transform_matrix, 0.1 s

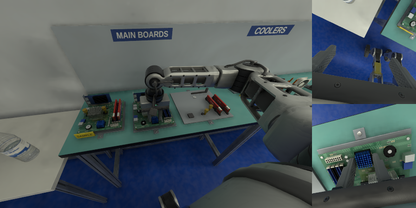R 405 -150 34, 1 0 -100, 22 98 0, 35. L 403 330 234, 0 0 -100, 0 -100 0, 110. Base. Camera 116 -33 408, 68 -29 -68, -39 -92 0
right matrix: -0.975 0.220 0.011 0.405 0.220 0.975 0.001 -0.150 -0.010 0.003 -1.000 0.034; gripper: 0.035
left matrix: 1.000 0.000 0.000 0.403 0.000 -1.000 0.000 0.330 0.000 0.000 -1.000 0.234; gripper: 0.110
base: 0.000 0.000 0.000

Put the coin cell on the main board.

right matrix: -0.975 0.220 0.010 0.404 0.220 0.976 0.000 -0.151 -0.010 0.003 -1.000 0.038; gripper: 0.042
